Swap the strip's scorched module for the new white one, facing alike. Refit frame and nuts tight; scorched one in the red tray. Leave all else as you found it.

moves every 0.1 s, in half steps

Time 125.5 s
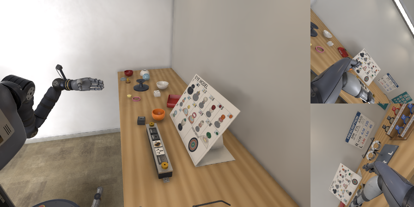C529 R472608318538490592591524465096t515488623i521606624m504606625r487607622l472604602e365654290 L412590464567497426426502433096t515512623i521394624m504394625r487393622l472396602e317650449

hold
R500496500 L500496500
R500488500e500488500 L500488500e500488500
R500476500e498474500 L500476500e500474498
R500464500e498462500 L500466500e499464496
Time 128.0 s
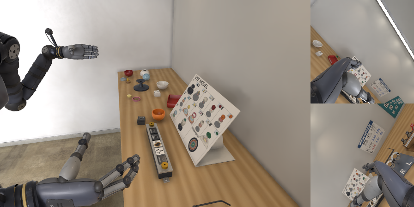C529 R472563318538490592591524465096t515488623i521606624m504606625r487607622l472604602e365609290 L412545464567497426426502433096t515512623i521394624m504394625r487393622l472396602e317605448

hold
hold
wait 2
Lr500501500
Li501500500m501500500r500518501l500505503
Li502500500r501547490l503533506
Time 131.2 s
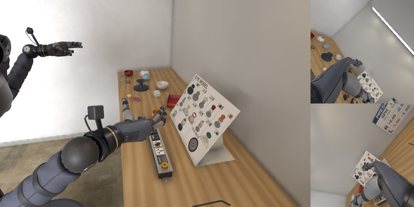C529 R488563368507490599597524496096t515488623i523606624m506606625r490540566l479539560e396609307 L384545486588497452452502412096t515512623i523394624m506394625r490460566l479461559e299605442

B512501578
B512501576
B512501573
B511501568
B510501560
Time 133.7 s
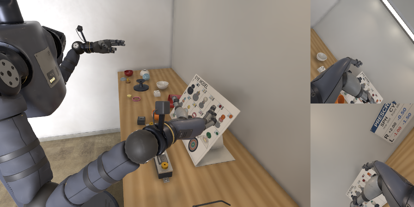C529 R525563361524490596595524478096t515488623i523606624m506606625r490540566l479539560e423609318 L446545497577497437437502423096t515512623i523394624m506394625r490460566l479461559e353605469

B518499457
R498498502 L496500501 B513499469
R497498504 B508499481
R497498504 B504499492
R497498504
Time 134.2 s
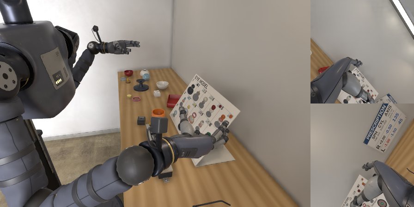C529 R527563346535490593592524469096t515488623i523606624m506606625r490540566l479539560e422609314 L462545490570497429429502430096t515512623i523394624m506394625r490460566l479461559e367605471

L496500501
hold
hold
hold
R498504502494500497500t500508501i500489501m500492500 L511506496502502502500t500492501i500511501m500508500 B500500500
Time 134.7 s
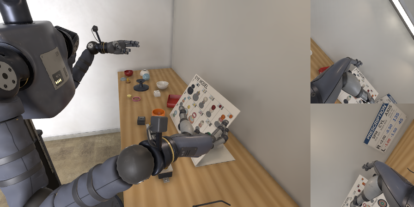C529 R527563347534490593592523469096t515488623i523605624m506606625r490540566l479539560e422609314 L462545490570498429429502430096t515512623i523395624m506394625r490460566l479461559e367605471

R493510507488498496500t500512501i500485501m500488500 L524516490505502505500t500488501i500515501m500512500
R490520513477498492500t500512501i501487500m500488500 L544530480511504510500t500488501i501513500m500512500
R485530516467496489500t500512500i501489500m500488500 L559542471516508515500t500488500i501511500m500512500
R480540521456494483500t500513500i500488500m500488500 L573554459524510518500t500487500i500512500m500512500
R476546525447494480500t500513500i500489500m500488500 L579564448529510519500t500487500i500511500m500512500
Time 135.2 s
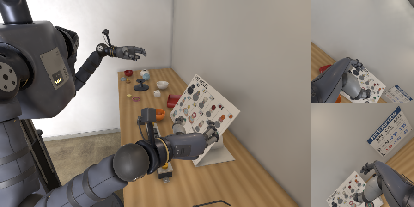C529 R523572351531515594595503468061t515508624i524582625m506586625r490540566l479539560e418609310 L477556482564516425424503435061t515492624i524418625m506414625r490460566l479461559e371604478

R473550528443494479500t500505500i500495500m500490500 L576568439533512519500t500495500i500505500m500506500
R473550530443494479500t500504500i500497500m500495500 L571570434538514518500t500496500i500503500m500505500e546500531
R471550532443494479500t500503500m500497500 L563574431542514519500t500497500m500504500
R471552532443492479500t500499500i500499500m500499500 L556578428546514517500t500501500i500501500m500501500
R471552532441492479500t501512498i499493499m500493498r500500499l500500499 L546582424552514514500t501487498i499507499m500507498r500500499l500500499
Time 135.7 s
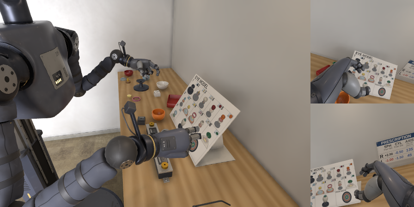C529 R516588359533556576593470481049t515514624i524578625m506578625r490540566l479539560e411607305 L494578463549553431415512449050t515486624i524422625m506421625r490460566l479461559e383604486

R471552532441494479500t500502500i500499500m500499500r501500500 L538586423557516511500t500498500i500501500m500501500r499500500l501500500
R470552534443494479500t500513499i500495500m500495499r500500499l500500499 L526588425564520508500t501486498i500506499m500507499r500500499l500500499
R470554536443494479500t499496501i501504501m500503501r500500501l500500501 L515592429568522507500t499505501i501496501m500498501r500500501l500500501
R470554536443494479500i500503500l500500501 L502590438570524503500i500497500
R473552532445494479500 L491586444569526499500
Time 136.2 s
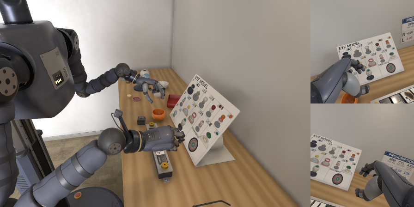C529 R508603367544581539585449509044t515518625i524577626m506577625r490540566l478539560e404609308 L498604446535588468407530481044t515483624i524423625m506423625r490460566l479461560e391605486

R475546529452494482500 L482572457562524493500t500503500
R480538523462496486500 L481558469552522492500
R485526516473498492500 L483540481537516494500
R493516509483498495500 L487526490523510497500
R497508504 L495512495510504498500
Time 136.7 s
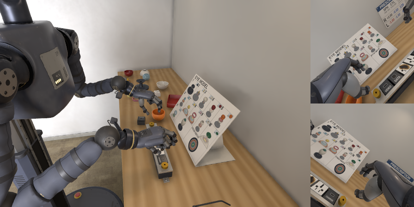C529 R505611371551584518580446527046t515516625i524578625m506577625r490540566l478539560e398610313 L494616441537593496408537508047t515484624i524423625m506423625r490460567l479461560e388605485

L498504498504502499500
R500500500500500500500
hold
Rt500502500 Lt500499500
R500502500502504502500t501508499i500497500m500497499r500500499l501500499 L500500502500506502500t501490499i500504500m500504499r500500499l500500499
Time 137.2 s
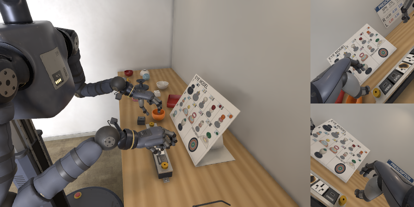C529 R505611371551584517580446527045t515517625i524578625m506577625r490540566l478539560e398610313 L493616441537593497408538509046t515484624i524423625m506423625r490460567l479461560e388605485

R500506500501512508500t500501500i500498500m500498500 L500500502503512505500t500498500i500502500m500501500
R500510502502520514500e498514550 L500502502505524505500t501487498i500506500m500506499r500500498
R499512504503528521500t500497500e512512551 L498506502507536507500t500503500i500499500m500499500r500500501l501500500
R501514504504538527500l500500501e532510543 L498508502511546510500r500500501
R502516502506544529500r500500501e551506536 L498508502513552510500t499507501
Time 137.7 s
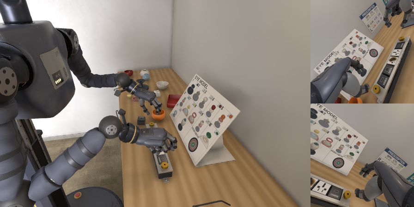C529 R504615371539592509592461503043t515518624i523576625m506576625r490540566l479539559e401613324 L493617441530595494413530540040t515480624i524425625m506425625r490460566l479461559e395596501

R502520500505546531500e562504530 L496508501513554510500
R502520500505546533500e573500528 L496506501512554512500
R502520500503546531500e574496530 L498506502512554512500
R502522500503546531500e568492531 L498506502512554512500
R502528500504546529500e557492537 L496508501512556512500
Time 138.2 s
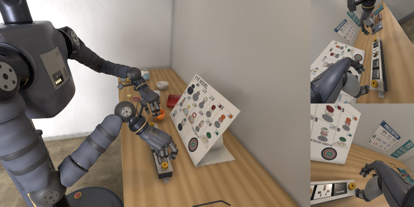C529 R504621371513599502591489461043t515518624i523576625m506576625r490540567l479539560e418613332 L491620441516599495442514580043t515482624i524424625m506424625r490460566l479461559e410578516

R502532500502546525500e537494548 L496508499513556510500
R500532502499542518500 L496510497511556510500
R500530502498536512500 L496514497510556512500
R500524500499526508500e511496522 L498520498508556511500
R500516498499516504500e512496504 L500526498507554509500
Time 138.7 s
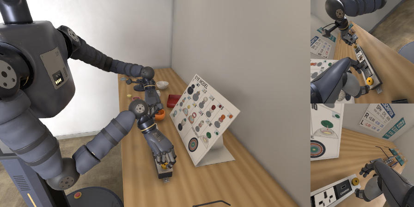C529 R503629372500600500574500433043t515518624i523576625m506576625r490540567l479539560e424611343 L490624441505600499489502599043t515482624i524424625m506424625r490460566l479461559e424576514

L500526498503548507500
L500524500503542507500
R500500500 L498518500501530504500
L500510500502518502500
L500506500502508502500
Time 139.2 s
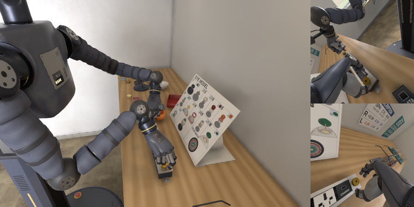C529 R504629371500600500574500432043t515518624i523576625m506576625r490540567l479539560e425611342 L490629441500600500518500598043t515482624i524424625m506424625r490460566l479461559e432578508

hold
hold
hold
R500504500t500503500i500499500m500499500r500500499 L502506500t500496500i500501500
R504512501t501512498i500495499m500494498r500500498l500500498 L504512501t501487498i500505499m500505499r500500498l500500499
R506520501t500504500i500498500m500498500r500500499l500500499 L504520501t500496499i500501500m500501500r500500499l500500501
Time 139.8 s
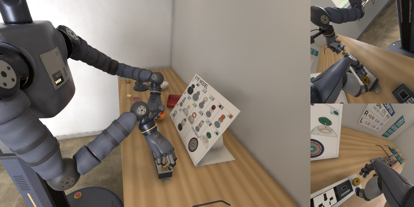C529 R504631371500600500574500432033t516524623i523573625m506572624r490540565l479539559e425611342 L490631441500600500518500598033t515475624i524427625m506426624r490460565l479461559e433579507

R506526501t501511498i500494499m500494499r500501498l500500498 L506524501t501490498i500505499m500505499r500499498l500500498
R506522503t499502501i500495501m500495501r500500501l500500501 L506522501t499501501i500501501m500501501r500500501l500500501
R504516501t499508501i500490501m500489501 L504516503t500493501i500510501m500510501
Rt500495501i500490501m500491501 Lt499506501i500509501m500510501l500500501
R500504498500496500500t501506498i500499499m500499499r500500499l500500499 L500502500500496500500t500501500i500506500m500506500
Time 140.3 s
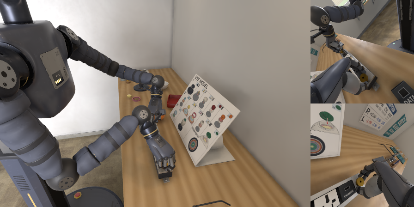C529 R505635372500600500574500433023t515525625i524564626m506563626r490540566l478539560e424611342 L491635441500600500518500598024t515474624i524435626m506435626r490460566l479461560e433581506

R500502498500488500500t502518494i499497497m500498496r500500497l501500497 L500500498500488500500t501490497i499501498m500501498r500500498l500500499
R500500500500478500500t503528490i498494496m500495495 L500500502500476500500t502478494i499505497m500505496r500500497l501500497
R500498500500460500500t502525491m500493496r500500497l501501497 L500500502500460500500t503474491i498509496m500508495
R502498498500440500500t502526491i499489497m500491497r500500497e509496416 L500500498500442500500t503480493i499509497r500500497l501499497
R505498497500422500500t502524492i499488497m500490497r500500497l500500498 L501500496500422500500t503484495m500508497r500500497l501500497e444504522
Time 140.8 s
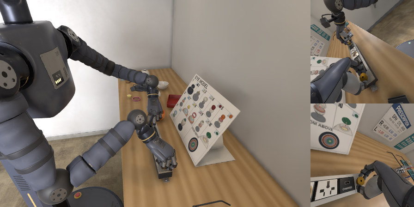C529 R505636372500600500593500464019t515530623i523565624m506563623r490540561l479540555e424612332 L491635442500600500481500598020t515469623i524435624m506434624r490460562l479460556e427581509

R505498497500408500500r500500497l500500498 L501500496500410498500t502488496i499507498m500506498r500500497l500500498e435516514
R502498498502402500500t501525491r500500497l500500498 L500500498500404498500t502484495i499507498m500506498r500500497l500500498
R502498498502402500500 L500500498500404500500t503481493i499508497m499508497r500500497l500500498e444538485
R502500500502400500500r500501498l500501498 L501500496500400500500t504478492i498510497m499509496l500499498
R502500500502392500500 L503500496500394498500r500499498l500499498
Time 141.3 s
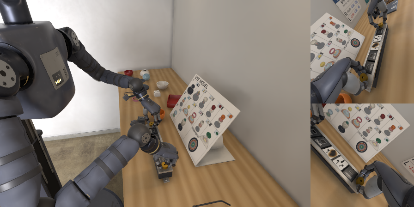C529 R505635372500600499586501551019t516530623i524565625m506563624r491540558l479540552e429603304 L491635441500600500411500546019t514469623i523435624m505435624r491460558l479460553e411589507

R500500500502390500500 L504500499502390498500t504476491i498512497m500511496
R500500498502390502500r499501499l500501499 L504500499502390500500l500499499
R500500498502390502500 L504500501502390500500r499499499l500499499
R500500500502390502500e567464514 L504500501502390500500
R500500500502390502500t500523492m499489495r500502499 L502500502502390500500
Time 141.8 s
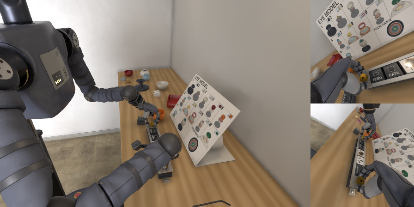C529 R505635372500600499502501600019t515531623i524566625m506564624r490541557l478542551e447589295 L491635441500600499414500449019t515470624i523436624m506436624r490459557l478458551e406609478

R500500500502396502500 L502500502502396500500t504474491r500498499
R498498500502422502500t500514496i499492498m500493497r500501500 L502500500504422501500t502484495i499507498m500506498r500499500
R498498500500474500500t501502500i500499500m501499500r500499500 L502500500504474503500t500497500i500501500m500501500r500501500
R498500500498530500500t501499500i500501500m501501500 L500500502502528502500t500501500i500499500m500499500
R498500498498576500500t501498500i500503500m500502500r500499500 L500500502500574500500t501502500i500497500m500497500r500501500e478484590
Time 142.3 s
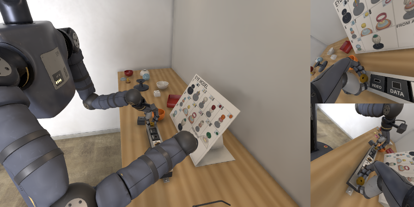C529 R505635372500600500476500597023t514529624i524567625m506566625r490542556l478542551e455586301 L492635441500600500430500428023t515473624i524435625m506435624r490459556l478458551e409612462

R500500500500602500500t501497500i500504500m500503500 L498502500500602500500t500502499i500496500m500496500
R500500500500610498500t501495500i500505500m500504500r500499502l500499501 L498502502502610502500t499502499i500496500m500496500
R500498500500608498500t500495500m500504500r500498503 L498500500502610502500t499502499i500498500m500499500
R502498502500608498500t500496500i500501500r500499505l501498505e434544506 L500500500500608502500t500503500i500498500m500499500r500500503l500501501e509426627
R502498502500608498500m500501500 L498500500498608502500m500499501r500501504l501502505
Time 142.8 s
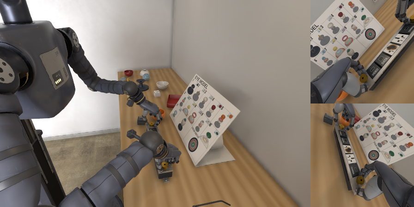C529 R505636371499600499568501574034t515523624i524572625m506572625r490540560l479540554e438593294 L491635441500600501402500519031t514476623i524431625m506431624r490459558l478459552e406600495

R501498504501608496500r500500503 L498500502498608502500t501502501i500498501m500498501r500499505l500501504
R502498502501608496500r500500502l500500502 L499500504498606500500r500500505l500501503
R502496500500604498500r500500502l500500502 L501500504498602500500r500500504l500500502
R502496500500598498500i500499500r500500504l500500503 L502500502498596500500t500499500i500501500m501500500r500501504l501501504
R500498500498598498500t500504501i500495500m500496501e494530600 L504500503498598502500t500495500i500506500m501504500
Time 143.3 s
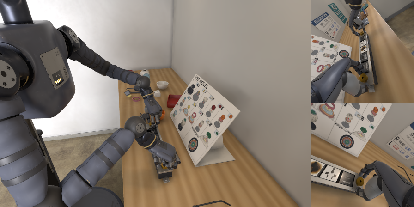C529 R505635372499600501599501488034t515523624i524571625m506572625r490540565l479539559e427608315 L491636441500600501457499590033t515478624i524430626m506429625r490460565l479461558e419581512

R500500500498604500500e513516597 L502498502498602502500
R502498500498592498500t500504500i500495500m500496500 L500498500498592500500t500496500i500505500m500505500l500500501
R502496502498568498500i500499500 L502498498498568500500t500496500i500501500
R500496502498520500500t501508498i499497499m500496498r500500499l500500499 L500498500500520502500t500495499i500504499m500502499
R500498500500460500500t502518495i499493498m500493497r500500497l500500497e499496451 L498500500500460502500t501486496i499508497m499505497r500500497l500499498
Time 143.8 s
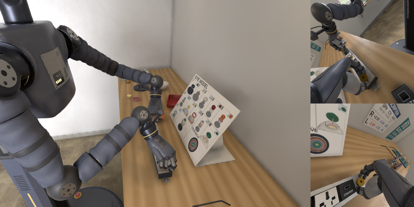C529 R505635372499600500581500441023t515527624i523565625m506565624r490540566l478539559e429610334 L492635442500600500507500600022t515471624i524434626m507434625r490460566l479461559e432580507

R501500496500420500500t503527491i498488497m500489496l501500497 L498500500500418500500t501483495i498511497m499508497l501500497
R501498496500404500500t502527490i499489496r500500497e489488399 L498498498502404498500t503483495i498511497m499508497r500500497l501499497e433506526
R501498496500402500500t501527490i498488496m500490497r500500497l501501498 L500498498500402500500t504480493i498512496m500510496r500500497l501499498
R503498496502404498500i498487496r500500497l500500498 L500500498500404500500t504477492i498513496m500511496r500500497l500500498e443526499
R502498498502404498500t500525491r500500497l500500498 L500500498500406500500r500500497l500500498
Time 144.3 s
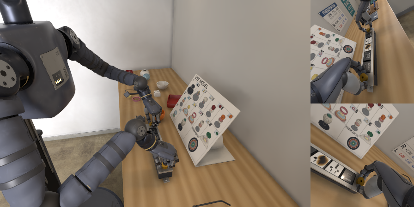C529 R505635372500600499597500524019t517529624i524564625m507563624r490540561l479540555e429606309 L491635442499600500429499570019t514470624i524436625m506435624r490460561l479460555e416583512

R502500498502398500500t499524491i498488496m499491496r500500497l500500498 L500498498500400498500r500500497l500500498
R502500498502392502500t499520493i499490497m499492497l500501498 L502500498500392498500t504479492m500509496l500499498
R501500496502392500500t499517495i499492498m500494498r500501498l500501498 L502500498500390498500t504482494i498511497m500508497r500499498l500499498
R503500496502394500500t499515496i499493498m500495498r500501498l500501498 L502498498502394500500t504485495i499509497m500506498r500499498l500499498
R503500496502396502500t499513496 L502498500502396500500t503486495i499508497m500505498
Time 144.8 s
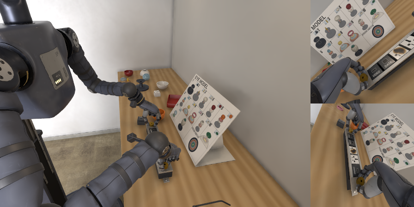C529 R505635372500600499535501594020t516530624i524565625m506564624r491541557l478541552e443589292 L491635441500600499402499481020t515471624i524436625m506436624r490459557l478459552e407602492

R502500498502394502500t499512496i499493498m500495498r499501499l500501499 L502500500502394500500t503487496r500499499l500499499
R502500498502396500500t498511497 L502500500502394500500i498508498
R500500498502400500500t499515495i498491497m500493497r499502499 L502498500502398500500t503479493i498511497m500508497r499498499
R500498498502422502500t500522493i498487496m500489496 L502498500502424500500t503476491i498512496
R502498500502462502500t501523492m500488496 L500498498504462501500t503473490i498515495m500511496
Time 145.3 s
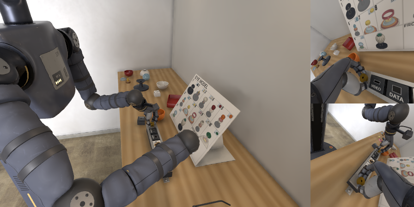C529 R505635372500600500456500590019t515530624i524564625m506565624r490542556l478542551e459583301 L491635441500600499447499415019t515471623i524437625m506436624r490457556l478458551e412612462

R500498500500490500500t502524491i498486495m500488495 L500498500
Rt502522492i498487496
Rt502520493i498488496m499489496 Lt504477492i497513496m499510496
Rt502519494i498490497m499490497 Lt504481494i498510497m499507497
R500500500500502500500t501514496i498493498m499493498 L500498500500502500500t503487497i498507499m500504499
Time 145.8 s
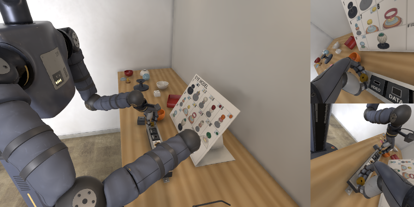C529 R505635372500600500455500589019t514530624i524564625m506565625r490542556l478542551e459582302 L491635441500600500448500414019t515471624i524437625m506437624r490457556l478458551e413612460

R500498500500514500500t500505499i499497499m500498499 L500498500500516500500t501496499i500502499m501502499
R502498500500534500500t500499500i500501500m501501500 L500498502500534500500t499500500i500500499m501499500
R502500500500568500500t500498500i501502500m501502500 L502500502498566500500t499501500i501498500m500498500e477486581
R502500500498596498500t500497500i500503500m501503500 L502500500498596500500t499502500i500497500m500497500
R498500500500606498500t500496500i500503500m500504500e425534464 L498500500500608500500t499503499i500496500m500496500
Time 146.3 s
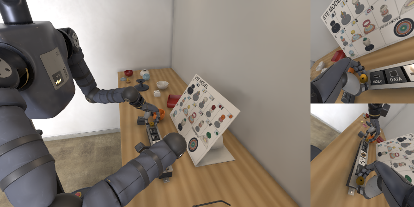C529 R506635372500600499510501599026t514527624i525568625m507568625r490542556l478542551e451585294 L492635441500600500410500456026t515475624i524434625m507434625r490457556l478458551e408609476

R498500502500606500500t501495500i499504500m500504500r500500503l501498502e421550488 L498500502500608500500t499504499i500495500m500495500r500500503l501502503
R500500502500606500500t501496500r500499504l500499503 L498500502498606500500t500503500i500496500r500501504l500501503
R502500502500606498500r500498507l501498506e437556529 L500498500498606502500i499497500r500502507l501502505
R500500502500606498500r500500504 L500498500498606502500m500499501r500501504l500501503
R498502500500604500500r500501503l500500502 L500498502496602499500r500499503l500500503
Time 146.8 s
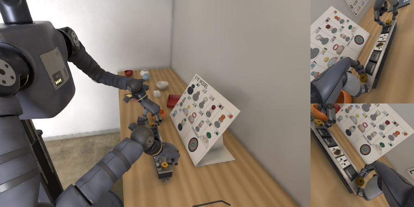C529 R505635372500600501588500547034t515523624i524572625m507572625r490541563l479539557e433599298 L491635441500600501414499551034t515478624i524429625m507429625r490459563l478460556e410591505

R500500500498600500500r500500502l500500502 L500498502496598499500r500500502l500500502e552420557
R500500500498598500500r500500502 L502498502498596500500r500500502
R500502502498596500500t500504500i500495500m499496500r500498503l501499503 L504500503498594500500t500496500i500504500m500506499r500501503l501501502
R498504502498598502500r500499502e505522598 L504500501498596502500m500506499r500501502
R496502501498596502500t500504500i500495500m500496500e523508589 L502498500498596502500t500496500i500504500m500505500
